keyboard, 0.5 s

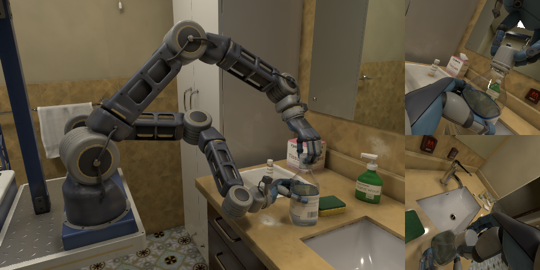R 292 309 763, 0 100 0, 45 0 -89, 30, tips 13 17 105, 18 59 105, 3 60 104, -10 53 102. L 286 420 767, 97 18 -16, -17 8 -98, 65, tips 12 4 105, 18 -74 106, 3 -74 106, -10 -72 102. Camera 519, -1 29 96, 100 3 0

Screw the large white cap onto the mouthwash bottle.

R> z5 thumb -3 -26 6 index 2 17 3 middle -1 10 1 ring 0 4 0 L> x15 index 0 1 0 middle 0 1 0 ring 1 0 0
